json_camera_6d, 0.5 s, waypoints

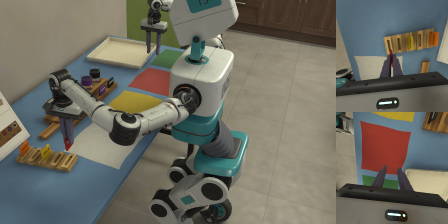R -78 -321 1960, -5 83 55, -94 -23 26, 40. L -373 106 1392, -4 84 55, -97 -16 18, 7. Base. Camera 961, 4 -83 -55
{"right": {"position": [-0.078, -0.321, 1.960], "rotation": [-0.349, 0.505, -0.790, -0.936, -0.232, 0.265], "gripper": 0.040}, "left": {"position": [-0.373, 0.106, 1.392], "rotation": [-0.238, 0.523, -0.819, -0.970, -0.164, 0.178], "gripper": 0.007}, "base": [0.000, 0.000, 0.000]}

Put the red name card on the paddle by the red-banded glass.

{"right": {"position": [-0.078, -0.321, 1.960], "rotation": [-0.349, 0.505, -0.790, -0.936, -0.232, 0.265], "gripper": 0.040}, "left": {"position": [-0.390, -0.012, 1.556], "rotation": [-0.350, 0.503, -0.790, -0.936, -0.224, 0.272], "gripper": 0.000}, "base": [0.000, 0.000, 0.000]}
